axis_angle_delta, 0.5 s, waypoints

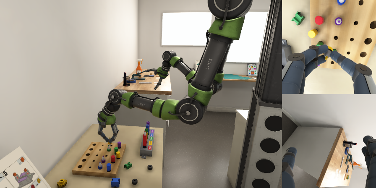R 569 -374 320, 80 -25 -54, 52 -16 84, 126, tips 0 -75 146, 12 74 147, -12 74 147. L 568 208 115, -6 -2 -100, 95 32 -6, 4, tips 0 11 145, 12 -10 147, -12 -11 147. Base. Camera 73 888 594, 40 -87 -28, -91 -42 0

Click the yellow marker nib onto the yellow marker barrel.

right position: 0.0 0.0 0.0; index: 0.0 0.0 0.0; middle: 0.0 0.0 0.0
left position: -7.1 -9.5 3.0; rotation: -0.22 0.92 -0.33 3.1; gripper: 0.0; thumb: 0.0 -0.4 -0.1; index: 0.0 0.4 -0.2; middle: 0.0 0.4 -0.1
base: 0.0 0.0 0.0
